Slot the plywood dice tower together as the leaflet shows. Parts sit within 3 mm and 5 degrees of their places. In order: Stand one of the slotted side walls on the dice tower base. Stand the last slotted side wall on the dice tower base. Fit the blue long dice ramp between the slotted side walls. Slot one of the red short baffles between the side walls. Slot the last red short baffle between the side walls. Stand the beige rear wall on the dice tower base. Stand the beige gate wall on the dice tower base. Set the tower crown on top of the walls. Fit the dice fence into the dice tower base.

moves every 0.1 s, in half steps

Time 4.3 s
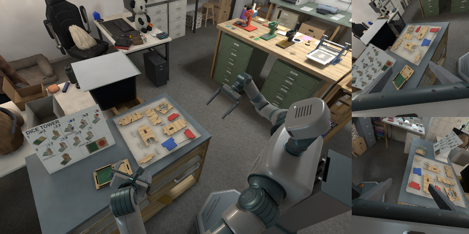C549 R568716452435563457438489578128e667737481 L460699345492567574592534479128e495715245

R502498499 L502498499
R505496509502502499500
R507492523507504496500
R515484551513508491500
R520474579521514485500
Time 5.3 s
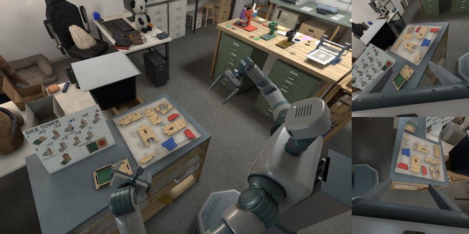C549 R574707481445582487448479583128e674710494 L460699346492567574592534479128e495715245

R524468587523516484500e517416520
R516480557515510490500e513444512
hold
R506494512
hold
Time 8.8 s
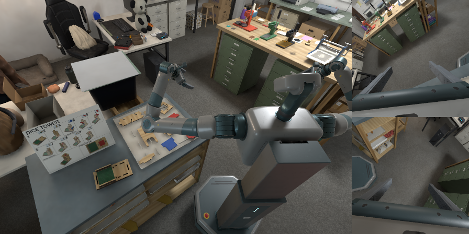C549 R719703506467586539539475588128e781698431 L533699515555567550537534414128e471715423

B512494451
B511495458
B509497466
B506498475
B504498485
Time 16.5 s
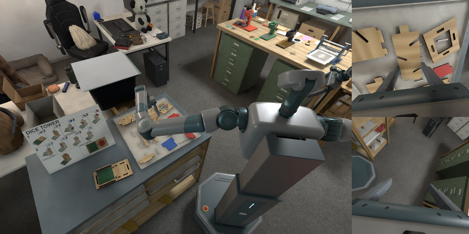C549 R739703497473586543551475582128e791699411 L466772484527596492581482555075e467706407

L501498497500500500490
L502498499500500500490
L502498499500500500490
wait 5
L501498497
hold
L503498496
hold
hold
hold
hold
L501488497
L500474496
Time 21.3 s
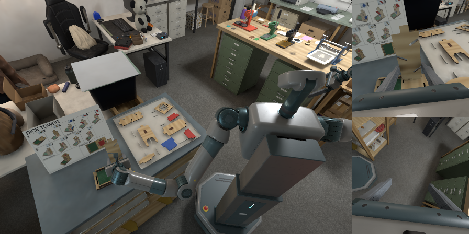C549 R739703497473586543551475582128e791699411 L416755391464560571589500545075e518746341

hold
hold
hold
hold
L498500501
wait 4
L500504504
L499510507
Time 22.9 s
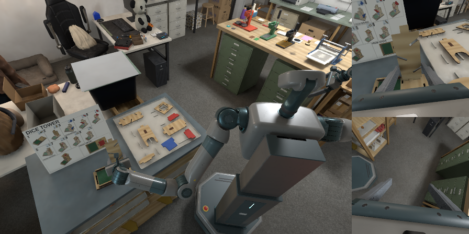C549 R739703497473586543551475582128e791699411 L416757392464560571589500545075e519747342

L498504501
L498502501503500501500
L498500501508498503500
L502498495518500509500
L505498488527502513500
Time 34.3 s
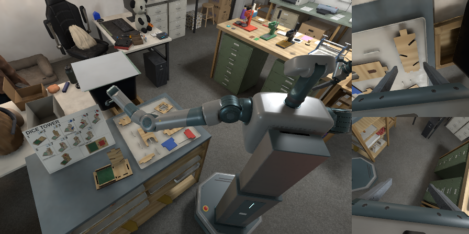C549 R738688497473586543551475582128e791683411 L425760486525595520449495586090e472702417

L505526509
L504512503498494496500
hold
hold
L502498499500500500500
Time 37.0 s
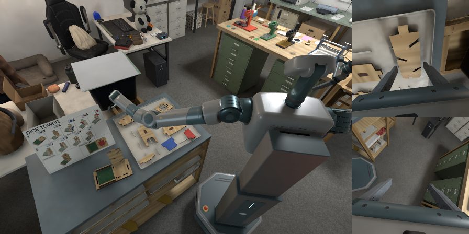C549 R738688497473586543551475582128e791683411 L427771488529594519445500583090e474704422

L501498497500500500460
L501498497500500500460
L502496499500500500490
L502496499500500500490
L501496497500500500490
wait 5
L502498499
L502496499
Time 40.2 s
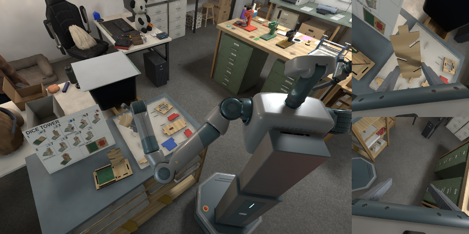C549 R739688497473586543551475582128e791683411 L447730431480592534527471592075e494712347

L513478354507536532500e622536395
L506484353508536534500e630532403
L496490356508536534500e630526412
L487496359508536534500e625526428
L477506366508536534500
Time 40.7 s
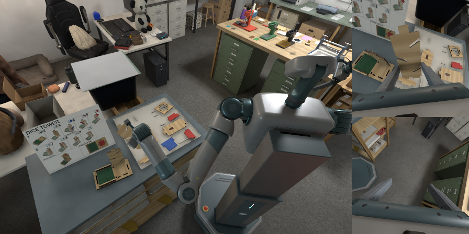C549 R739688497473586543551475582128e791683411 L447727402470583546555476580075e519718328

L465516374509536536500
L455530386509536536500
L446542397509536536500
L437558411507536537500
L430574424507536537500e512536523
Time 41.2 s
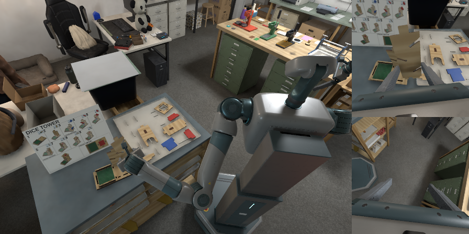C549 R739688496473586543551475582128e791683411 L437734381465572560578487561075e534723324

L431586439508532534500e497538533
L435594452506528530500e483534538
L448586468505522522500e483528533
L466574481501514515500
L482556491
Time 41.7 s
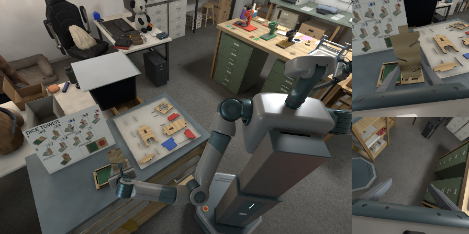C549 R739688496473586543551475582128e791683411 L427750373465563569589498546075e532729330

L492538497
L497522499
hold
hold
hold
hold
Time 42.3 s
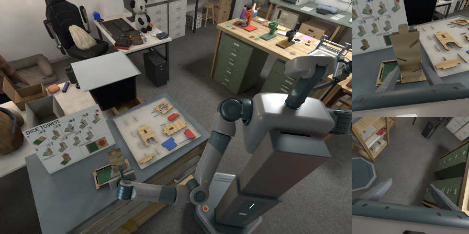C549 R739688496473586543551475582128e791683411 L426755372464563569589500546075e532731331

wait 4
L498500501
hold
hold
hold
L497504504501502502500
L496510504
L497512504
L498510501
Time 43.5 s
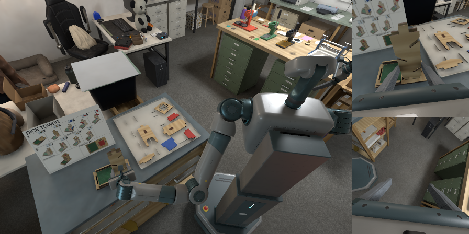C549 R739688496473586543551475582128e791683411 L426756373465562570589500545075e532731332

L499508498
L499506498
L498504501
hold
L497502504503498501500
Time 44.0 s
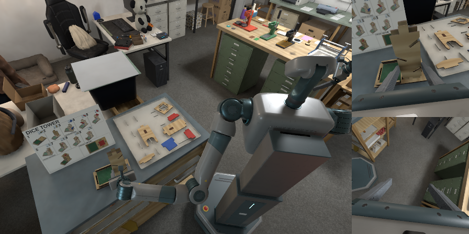C549 R739688496473586543551475582128e791683411 L425757373465562570589501545075e532731332

L498502501509498504500
L501500497515500508500
L503500492521502510500
L505502488525500514500
L506502486528498515500
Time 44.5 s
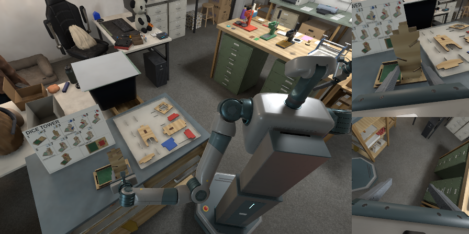C549 R739688496473586543551475582128e791683411 L426757372461551576589501545075e534735334

L507504483531500516500
L507506483530502514500e506526529
L506508486524502512500
L504510489518500509500
hold
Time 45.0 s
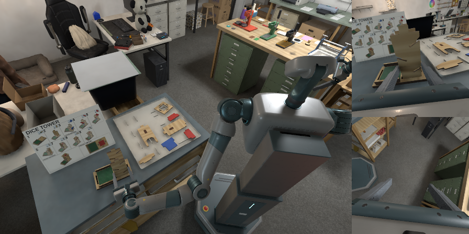C549 R739688496473586543551475582128e791683411 L427758369458534584589501545075e536740339

L500504496
hold
hold
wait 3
L501502497500500500500
L500502496
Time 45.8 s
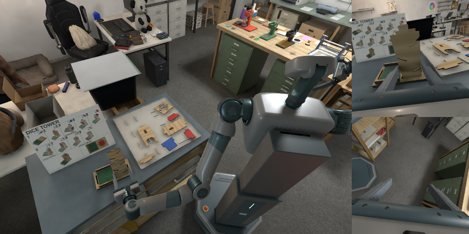C549 R739688497473586543551475582128e791683411 L428759369457532585589500545075e536740340

L502504495
L500506496500500500505
L499506498
L498506501498500501510
L498506501497500499500
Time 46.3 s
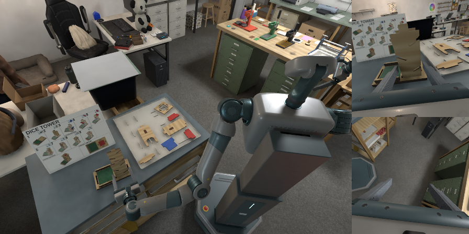C549 R739688497473586543551475582128e791683411 L428759368457531585589500545085e536740340

hold
hold
hold
L500500500500500500490
hold
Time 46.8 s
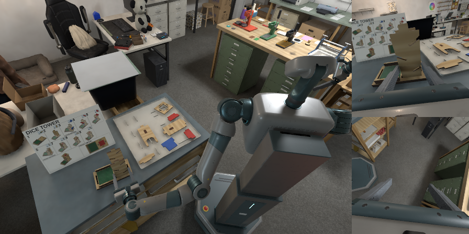C549 R739688496473586543551475582128e791683411 L428759369457532584589500545076e536740340

hold
hold
hold
L498500501500500500514
hold
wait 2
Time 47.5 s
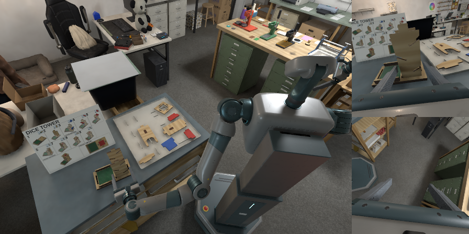C549 R739688496473586543551475582128e791683411 L428759369457532585589500545090e536740340

L499500498
hold
hold
hold
L499500498
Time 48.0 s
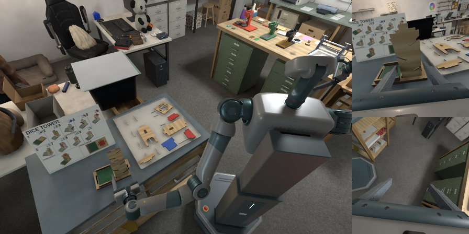C549 R739688496473586543551475582128e791683411 L428759369457532585589500545090e536740340

L504496491
L511492481
L530484467498502501500
L550478457496504502500
L577470466495510503500e554494470
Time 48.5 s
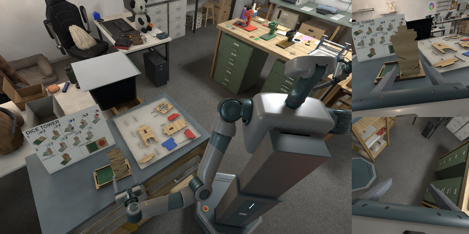C549 R739688497473586543551475582128e791683411 L432758364457532585589501545090e539739337

L598464486490514503500e570500474
L610464523488518504500e580510484
L611466556487520505500e581514492
L602468585487522505500e571518502
L590470607487522505500e559520510
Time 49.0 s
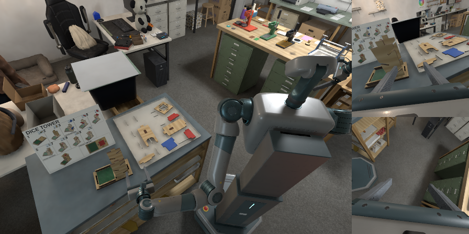C549 R739688496473586544551475582128e791683411 L452750369466538586594507534090e555741334

L577470620487522505500e541520515
L567472627487520505500e528520520
L558472632487520505500e513518520
L551474636487518505500e500518522
L545474637485518505500e484516522
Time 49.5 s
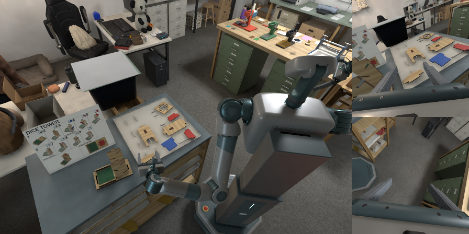C549 R739688497473586544551475582128e791683411 L466745394476547585597513521090e561745337

L538476638485518505500e470514524
L535476639485520505500e455512527
L532476638483520506500e441510530
L529476638482518509500e425508534
L527474637480518510500e412504538
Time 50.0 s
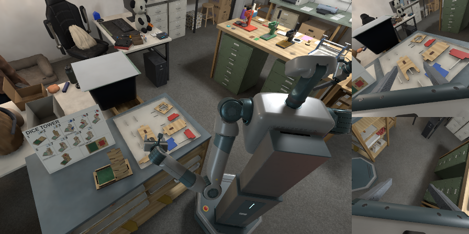C549 R739688497473586543551475582128e791683411 L473740422484556581598519506090e551747343

L524474636480518510500e397500544
L522474637480520510500e383494553
L522474637479520511500e372486563
L521472635477520512500e364478573
L523470634476520514500e357468584
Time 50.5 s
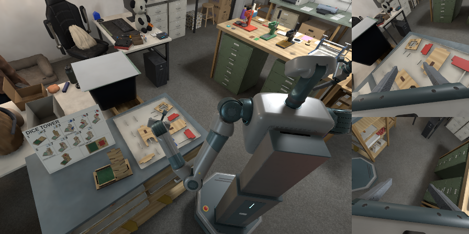C549 R739688497473586543551475582128e791683411 L478735450490567574596526490090e528746354

L522470632474520515500e351458596
L524468631474522515500
L525464629473522518500
L527460628474522520500
L529456624473524523500
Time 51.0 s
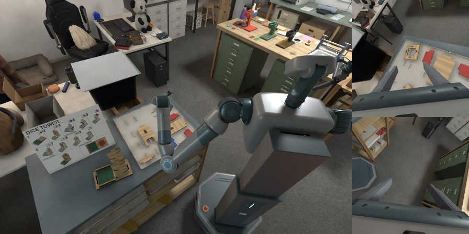C549 R739688497473586543551475582128e791683411 L483729477492579561590533470090e497734375

L533450622473526523500
L536444619473526523500
L537434613474528524500
L540424605475528526500
L541416594477530525500
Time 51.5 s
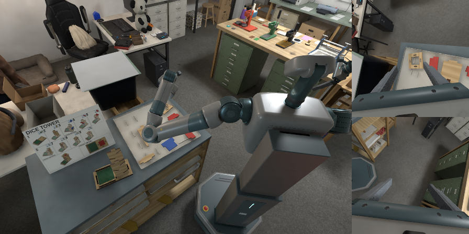C549 R739688497473586543551475582128e791683411 L490718502488587547576539448090e473706404

L538412579480528523500
L531422561487524518500
L523438540490518512500
L515462521
hold
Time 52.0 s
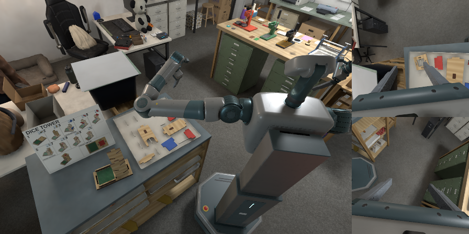C549 R739688497473586543551475582128e791683411 L496704514483590539562541433090e465675421

L504492503
hold
hold
hold
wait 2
L502496495
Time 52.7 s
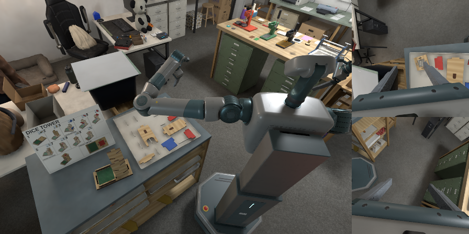C549 R739688497473586543551475582128e791683411 L497703515483590540561541432090e465673421

hold
hold
hold
hold
B498502504
B493509515
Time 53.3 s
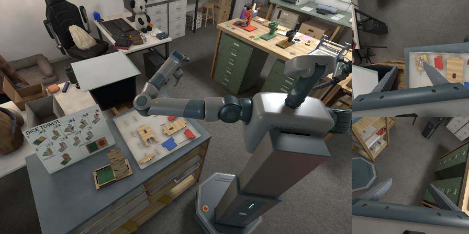C549 R738688497473586543551475582128e791683411 L496703514483590540562541433090e465673420

B486519531
B479528545
B473535557
B470539565
B469541568
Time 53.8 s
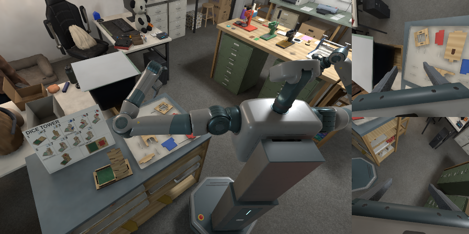C549 R697688505465586538535475590128e765683430 L456704477477590536573541445090e443674379

B469539565
B472535560
B477529551
L507494501499500503500 B483522537
L506496504 B491513521
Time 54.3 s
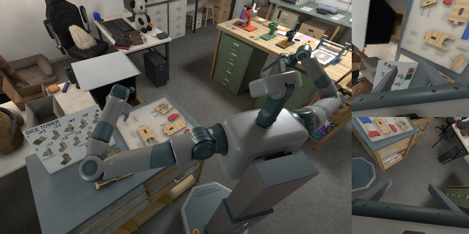C549 R651688503459586530516474595128e733683445 L420703427470590531583541461090e428673330

B497507510
B498510515
B495522529
B491535545
B488544556
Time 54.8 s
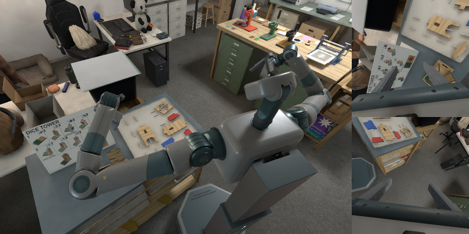C549 R630689505455586525507475597128e714683452 L407702407465590526585542469090e422673308

B487550564
B486551567
B486549565
B488543558
B491535547
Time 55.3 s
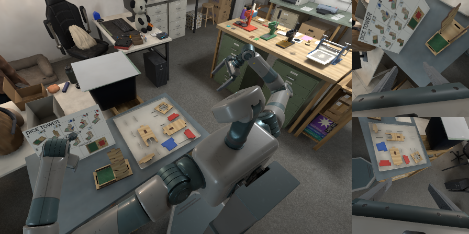C549 R566688491451586514483475595128e664683463 L374703343461590518591541491090e414673253

B494524533
B497512517
hold
hold
hold
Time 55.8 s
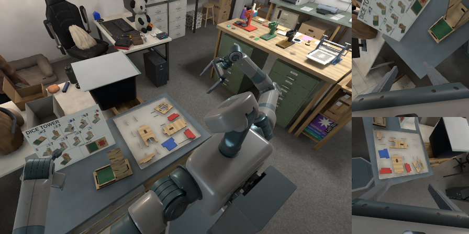C549 R553688487450586511477475594128e651683463 L370703327460590516591541496090e414672239

hold
hold
hold
hold
hold
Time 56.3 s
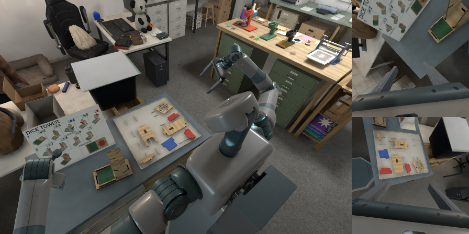C549 R552688486450586511477474594128e650683464 L370703326460590516591541496090e414673239

R496504497497494499483
R486508489496488497500
R469516478493478495500e459508521
R455526469489468492500e455504525
R448534464485460492500e445502528
